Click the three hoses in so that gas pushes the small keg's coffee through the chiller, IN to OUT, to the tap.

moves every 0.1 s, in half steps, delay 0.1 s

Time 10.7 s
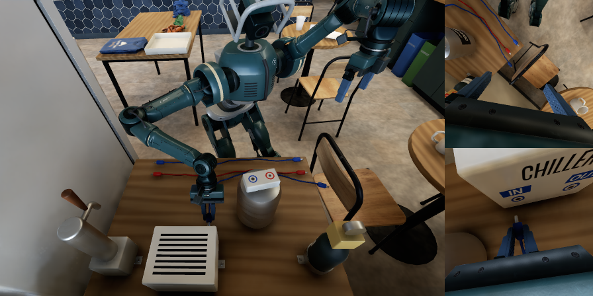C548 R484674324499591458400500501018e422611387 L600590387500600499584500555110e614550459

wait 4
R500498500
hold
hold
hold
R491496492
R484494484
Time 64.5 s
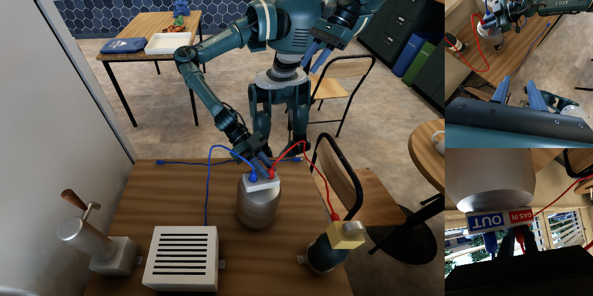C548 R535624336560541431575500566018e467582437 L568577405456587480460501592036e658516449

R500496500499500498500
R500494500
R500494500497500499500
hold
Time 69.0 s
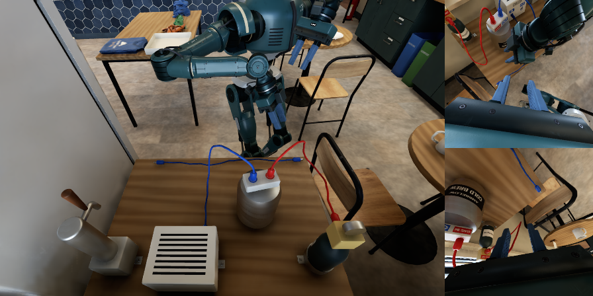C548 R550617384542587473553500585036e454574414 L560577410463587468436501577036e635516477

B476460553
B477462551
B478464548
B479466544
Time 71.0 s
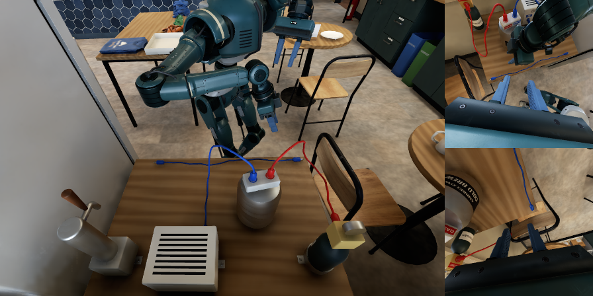C548 R545623387534594493520500598036e451576380 L550577413475587458415501552036e598516501

R416544514509486562500
R395546514508484565500
R381544514505484561500
R370544514503486556500
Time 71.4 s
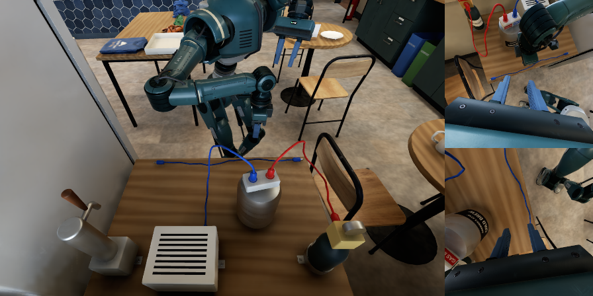C548 R526632389492600501509500600036e456579378 L550577413475587458415501552036e598516501

R366542513502490547500
R365540511501492537500
R367538510501494525500
R369538512500496515500
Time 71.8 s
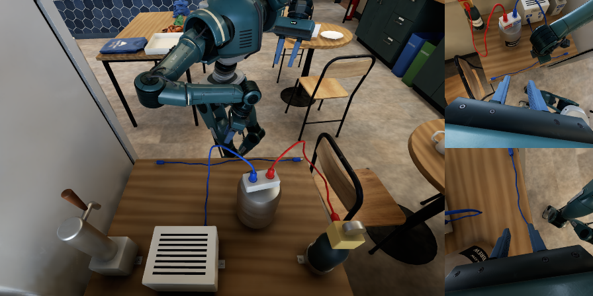C548 R498641392462592500501500600036e448577382 L550577413475587458415501552036e598516501

R371538511
R373538511
R375536510e433428567
R375536510
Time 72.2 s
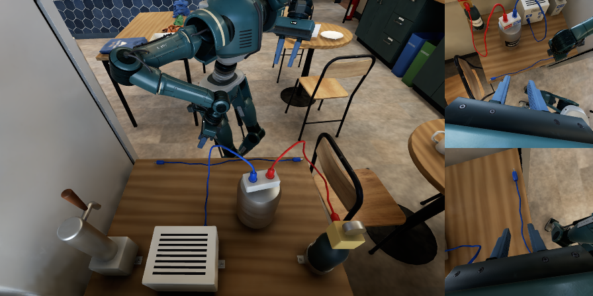C548 R471649394457590500500500600036e431565393 L550577413475587458415501552036e598516501

R375538510
R375540508
R377542507
R387544508
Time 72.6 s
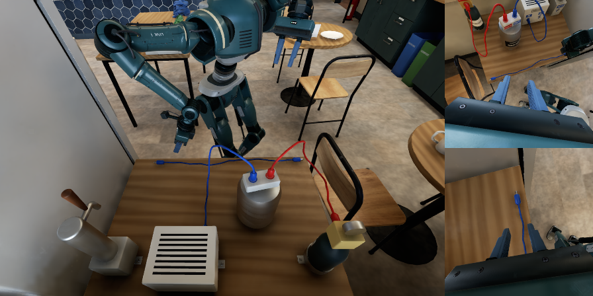C548 R445658396458591500500500600036e422551405 L550577413475587458415501552036e598516501

R402544508e495490510
R424542505
R444540503
R467534502
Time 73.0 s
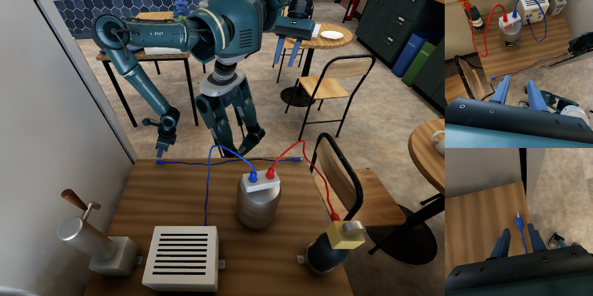C548 R426667397458591500500500600036e421547407 L550577413475587458415501552036e598516501

R484526501
R496514499
hold
R502500499
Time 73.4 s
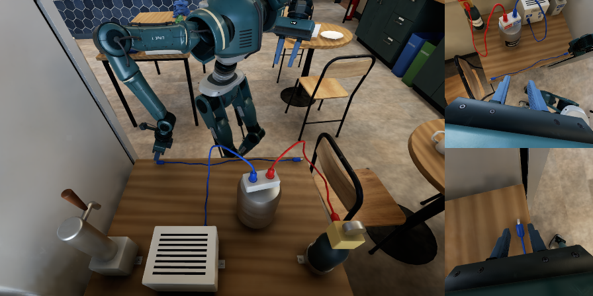C548 R422671397458591500500500600036e422551405 L550577413475587458415501552036e598516501

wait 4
R501502502
hold
hold
hold
R502518499502500499500
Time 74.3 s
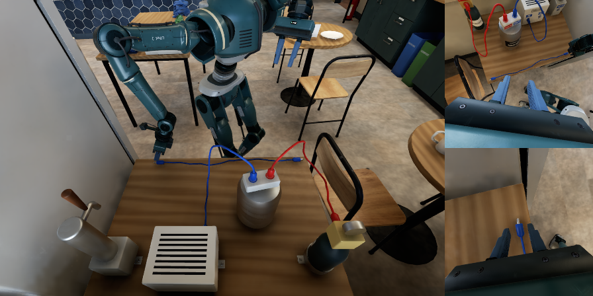C548 R422672397458591500500500600036e422551404 L550577413475587458415501552036e598516501

R503538497501502497500
R503550497501502497500
R502548499
R503538501
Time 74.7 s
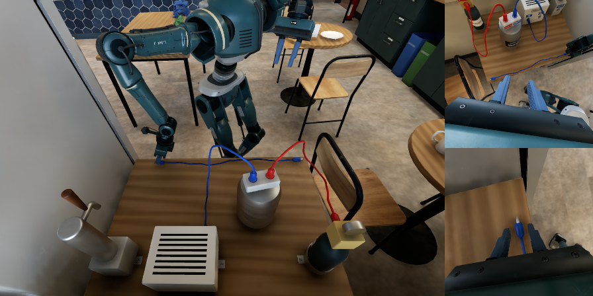C548 R423678397459591501501500600036e424556400 L550577413475587458415501552036e598516501

R500526500
hold
R500504500
hold
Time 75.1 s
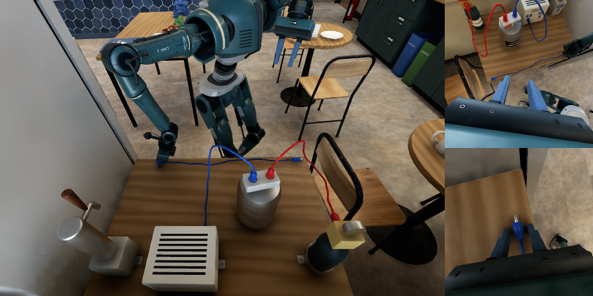C548 R423684397459591501501499600036e427561397 L550577413475587458415501552036e598516501

hold
R500500500500500500464
hold
hold
hold
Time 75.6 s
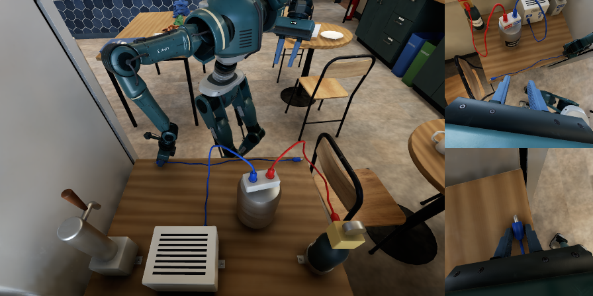C548 R423684397459591501501500600023e427561397 L550577413475587458415501552036e598516501

hold
hold
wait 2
R499480496
R499460490
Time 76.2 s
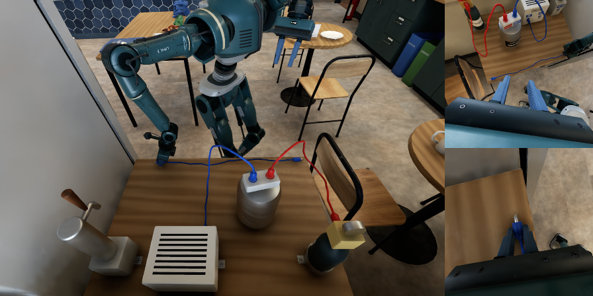C548 R423684397459591501501499600018e427561397 L550577413475587458415501552036e598516501

R494442466504490501500
R492438440509476501500
R490452421515460502500e491470519
R489470418520446504500
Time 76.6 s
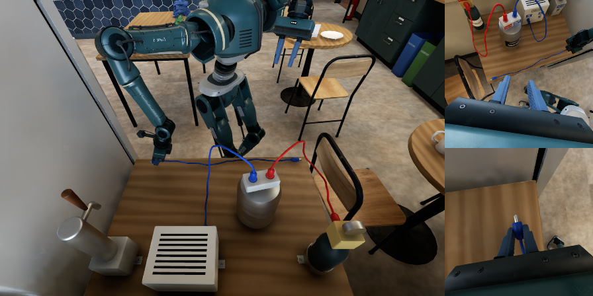C548 R422672388458591500490495599018e424553402 L550577413475587458415501552036e598516501

R489484418521440506500
R487490420522438510500
R488494422521438512500
R488496422519438513500
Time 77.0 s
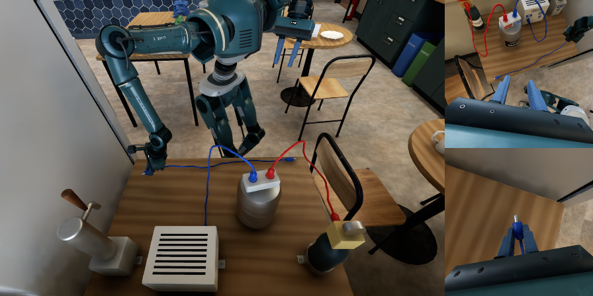C548 R420669371454589496451479585018e425552401 L550577413475587458415501552036e598516501

R490496421517438515500
R489496419516440518500
R489498419512440519500
R489500418510440520500
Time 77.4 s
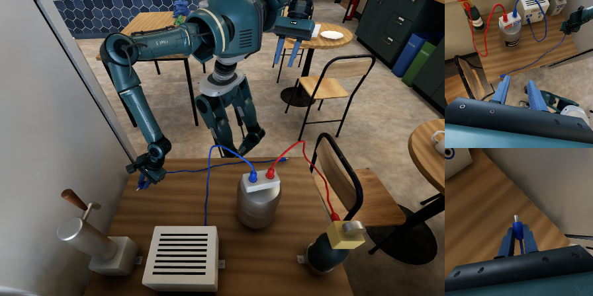C548 R417668355448584485424463553018e428556397 L550577413475587458415501552036e598516501

R488500416509440520500
R491502413506442519500
R489508411503448518500
R488514414501456516500
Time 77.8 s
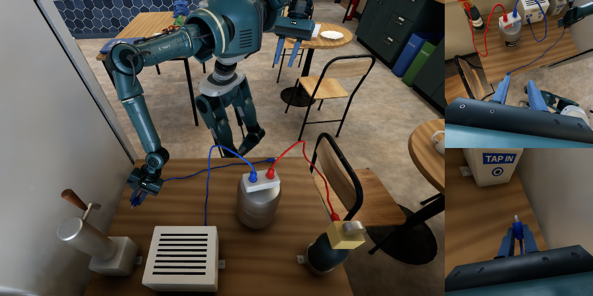C548 R415668337447578467415449516018e430562393 L550577413475587458415501552036e598516501

R489520426501472510500
R490524442499488504500
R492522461499496503500
R495518477
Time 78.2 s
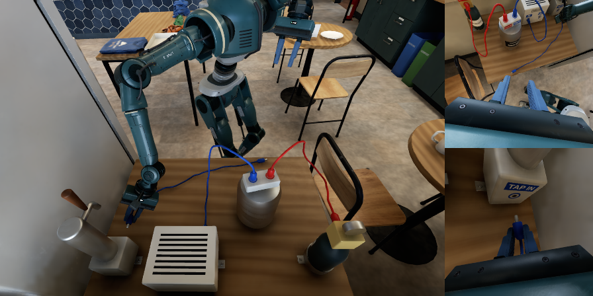C548 R413673322448575459417444502018e434570390 L550577413475587458415501552036e598516501

R496510489
hold
hold
hold
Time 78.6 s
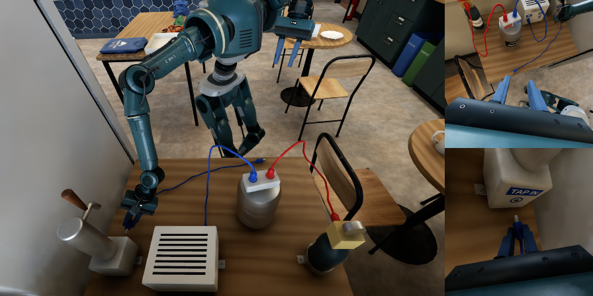C548 R412674320448574458418443502018e436574389 L550577413475587458415501552036e598516501

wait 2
R496494493499498498500
R491492484
R491492480
R495496478498498501500
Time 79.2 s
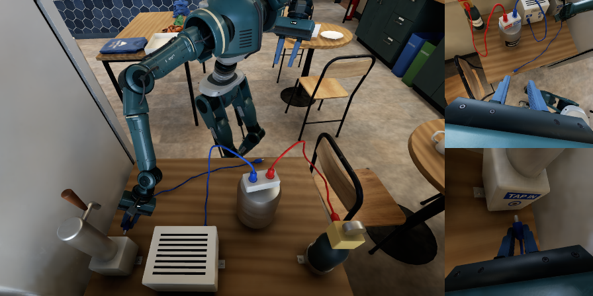C548 R411673318449575458417444501018e436574389 L550577413475587458415501552036e598516501

R500498479
R500498479
R500498479
R498500482498500501500
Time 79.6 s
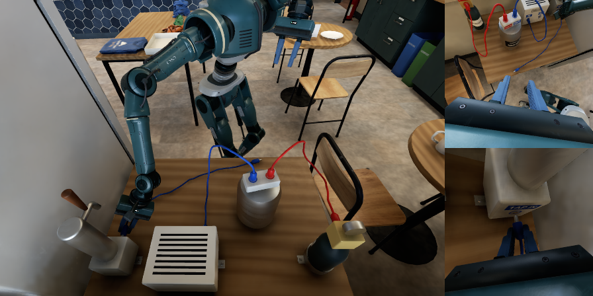C548 R411673314449574457417444501018e437576388 L550577413475587458415501552036e598516501

R500502481498498501500
R498500480498498501500
R499498484
hold
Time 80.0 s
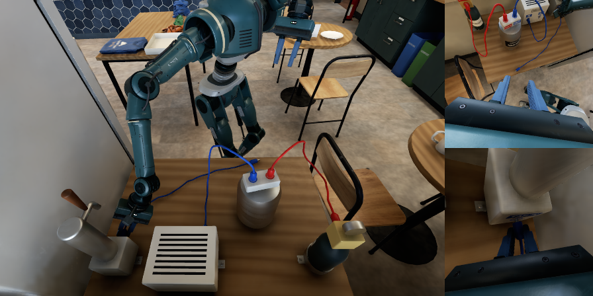C548 R410673311449574456418443501018e439579387 L550577414475587458415501552036e598516501

hold
R499498484496498499500
R500498473
R499498469
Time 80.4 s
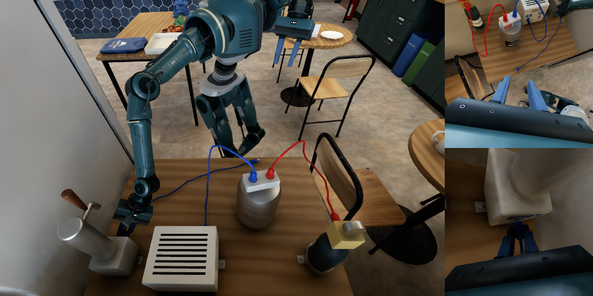C548 R410673310449574456418443501018e439580387 L550577414475587458415501552036e598516501

R499498469
R500498473494496500500
R498498473491494499500
R498498480
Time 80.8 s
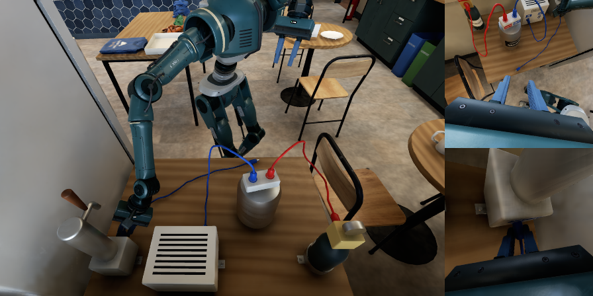C548 R410673309448574457418443501018e440581387 L550577414475587458415501553036e598516501

R498498488496496499500
R501496496500500500500
R503496501502502499500
R503496503
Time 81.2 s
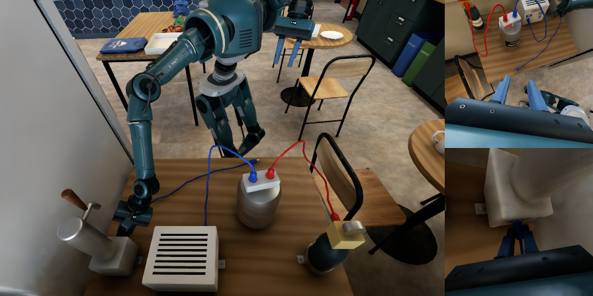C548 R410673309448575458418443501018e440580387 L550577413475587458415501552036e598516501

hold
hold
R503496503500500500524
hold
R501498502
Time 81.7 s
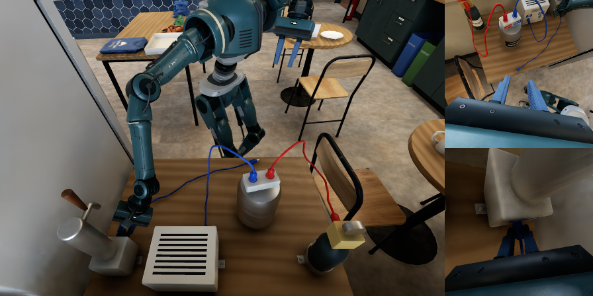C548 R410673310448575458417444501022e439580387 L550577413475587458415501552036e598516501

hold
hold
hold
hold
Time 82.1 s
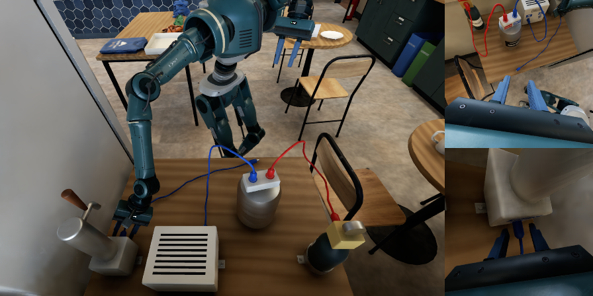C548 R411673310448575458417444501042e439580387 L550577413475587458415501552036e598516501

hold
R501498502
R508484512
R513468529
R515454560499496498500
R515446588501492496500e446404542
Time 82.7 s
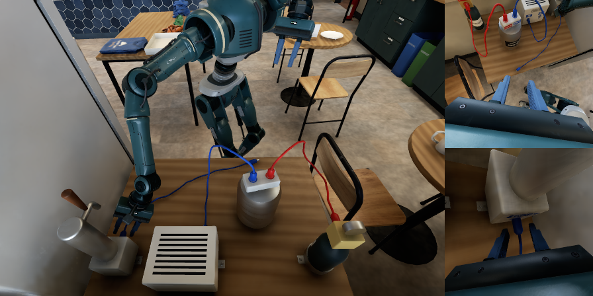C548 R412669313448575458418443501042e437575388 L550577413475587458415501552036e598516501

R518448610502482493500e448396554
R529458619502470487500e453398565
R543466623503458484500e460406571
R558474618505452482500e461428577
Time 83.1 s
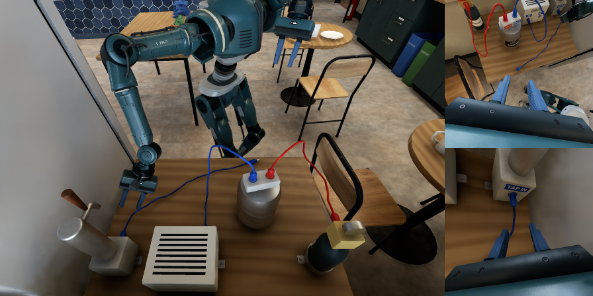C548 R416659333458577452416447490042e426554399 L550577413475587458415501552036e598516501

R565484601507452481500e449464591
R566490582507458483500e445496597
R570494575508460485500e448510596
R586496580512454484500e464506580
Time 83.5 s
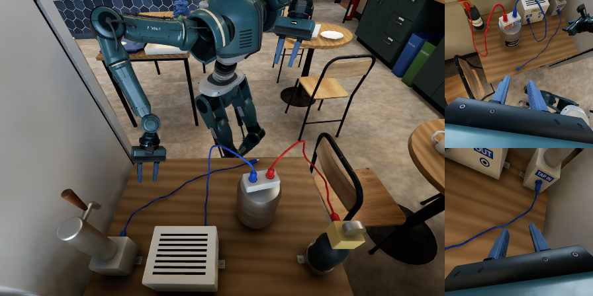C548 R429654355484582445418458461042e416545417 L550577413475587458415501552036e598516501

R606498584514446483500e480498557
R618500582514444483500e492498528
R625502576516446484500e499504503
R628506567517450488500e506506471
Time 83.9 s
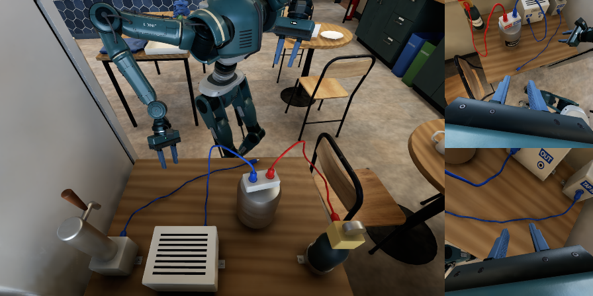C548 R449654372513587452434471431042e411546430 L550577413475587458415501552036e598516501

R632508559516452491500
R633512555516454491500
R633514548517456493500
R635516541515460495500
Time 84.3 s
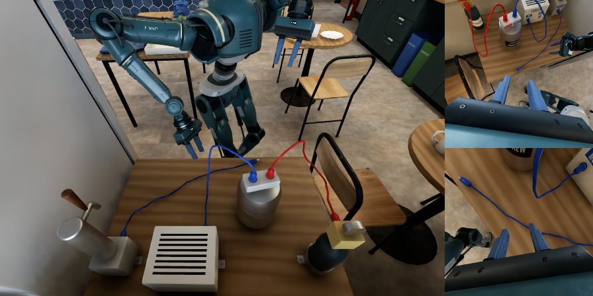C548 R476655384533589470461484409042e414548419 L550577413475587458415501552036e598516501

R633520536513464496500
R633524529511466496500
R628526520510472497500
R620528515508478500500
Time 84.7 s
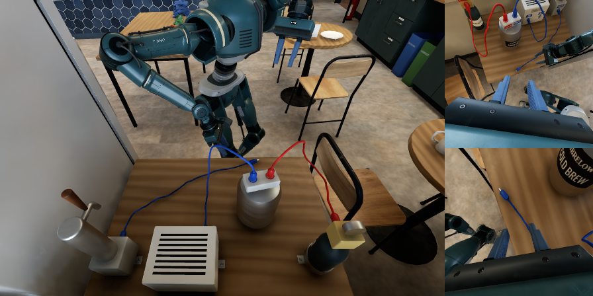C548 R504660392541590490487495401042e426559398 L550577413475587458415501552036e598516501

R608532510506484500500
R585534505504490499500
R563534501
R537530499
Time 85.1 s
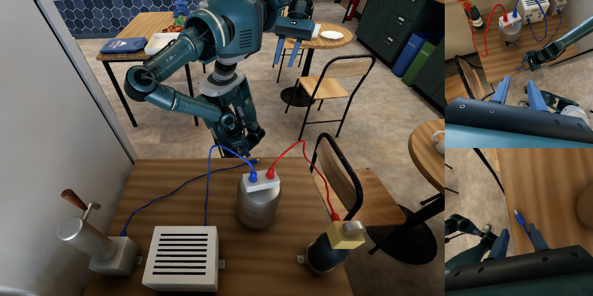C548 R527666395542591500499500400042e441577386 L550577413475587458415501552036e598516501

R518524498
R506514498
hold
hold
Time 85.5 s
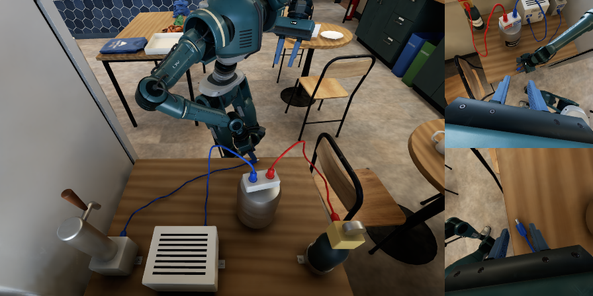C548 R532671395543590500500500400042e446582384 L550577413475587458415501552036e598516501

R500500500
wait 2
R498520501
R497538499500498500500
R497548499
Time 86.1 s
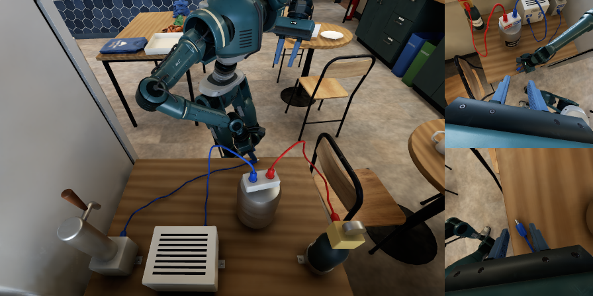C548 R532673395543590500500500400042e446583383 L550577413475587458415501552036e598516501

R500548500
R498538501e514518498
R500526500499500498500e511508496
hold
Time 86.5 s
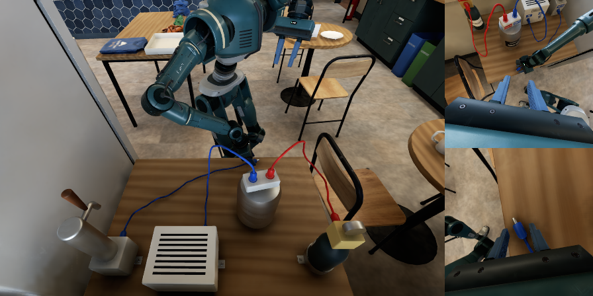C548 R532682395543590500500500400042e450588383 L550577413475587458415501552036e598516501

R500504500
hold
hold
R500500500500500500460
R500500500500500500460
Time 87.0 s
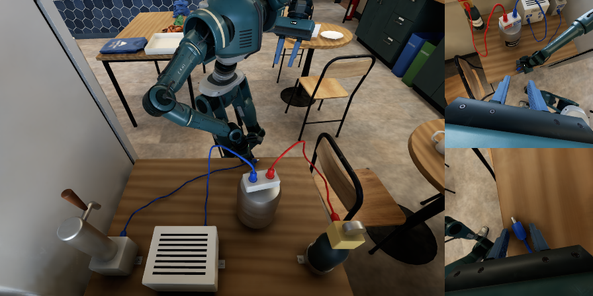C548 R532684394544590500500500400042e450588383 L550577413475587458415501552036e598516501

R500500500500500500463
hold
hold
hold
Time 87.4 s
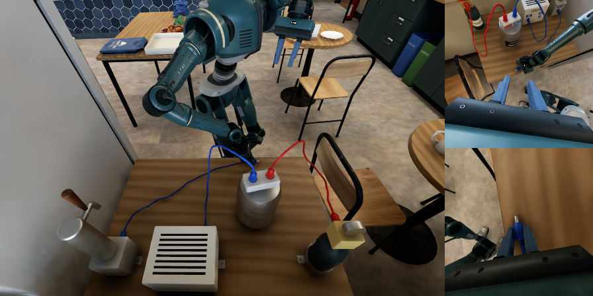C548 R532684394544590500500500400018e450588383 L550577413475587458415501552036e598516501

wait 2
R496478499
R485456498500502500500
R455442495500510500500
R419440490500520500500
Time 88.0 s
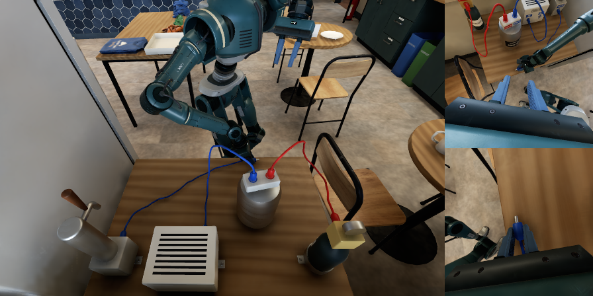C548 R531679394544590500500500400018e448585383 L550577413475587458415501552036e598516501

R391450480500538500500
R378466471501554502500
R377480463503564501500
R381486454500566500500e449440552
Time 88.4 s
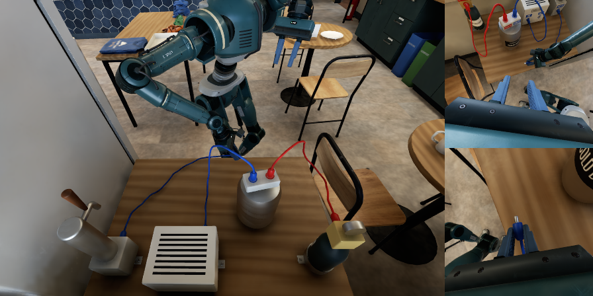C548 R510669390542590489475499403018e433568391 L550577413475587458415501553036e598516501

R387490448500568500500e446464561
R393494439500570500500e450478560
R399496431501568502500
R402498422501568502500
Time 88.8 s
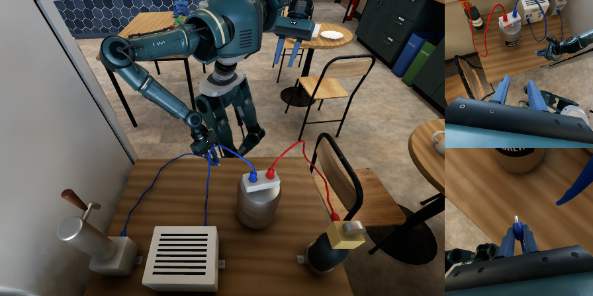C548 R486667379532590471432500427018e422559403 L550577413475587458415501552036e598516501

R413498410501566502500
R417500396500566500500
R430502384500562500500
R444506375499556503500e523522466
